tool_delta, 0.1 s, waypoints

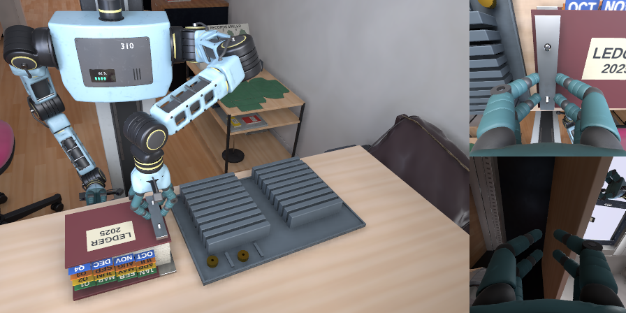R -386 816 772, 38 -13 -91, 8 -98 18, 16, tips 19 -16 131, 19 17 131, -19 16 131, -19 -16 131. L -158 594 589, -2 100 5, -93 0 -36, 19, tips 19 17 130, 19 -18 131, -19 -18 131, -19 17 130. Base. Camera 1438, 4 59 81, 100 -6 0

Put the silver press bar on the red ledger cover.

R500501500501500500501t500500500i500500500m500500500r500500500 L500500500499500501486t500497499i500506498m500506498r500495498 B500499500
